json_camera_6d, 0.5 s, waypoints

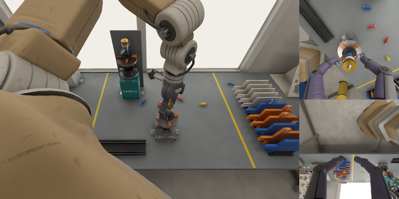R 449 247 178, 2 43 90, -100 -3 3, 24, tips 0 -21 146, 0 20 147. L 69 32 527, 0 64 77, 52 -65 55, 58, tips 0 37 146, 0 -37 147. Base. Head 48 50. Camera 608, 0 -64 -77
{"right": {"position": [0.449, 0.247, 0.178], "rotation": [-0.043, 0.904, -0.424, -0.999, -0.032, 0.034], "gripper": 0.024, "thumb": [0.000, -0.021, 0.146], "index": [0.000, 0.020, 0.147]}, "left": {"position": [0.069, 0.032, 0.527], "rotation": [-0.852, -0.401, 0.337, 0.524, -0.654, 0.546], "gripper": 0.058, "thumb": [0.000, 0.037, 0.146], "index": [0.000, -0.037, 0.147]}, "base": [0.000, 0.000, 0.000], "head": [0.837, 0.872]}

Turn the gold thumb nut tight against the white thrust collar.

{"right": {"position": [0.449, 0.247, 0.178], "rotation": [-0.043, 0.904, -0.425, -0.999, -0.032, 0.033], "gripper": 0.024, "thumb": [0.000, -0.021, 0.146], "index": [0.000, 0.020, 0.147]}, "left": {"position": [0.070, 0.029, 0.524], "rotation": [-0.793, -0.467, 0.392, 0.610, -0.608, 0.508], "gripper": 0.056, "thumb": [0.000, 0.034, 0.146], "index": [0.000, -0.034, 0.147]}, "base": [0.000, 0.000, 0.000], "head": [0.837, 0.872]}
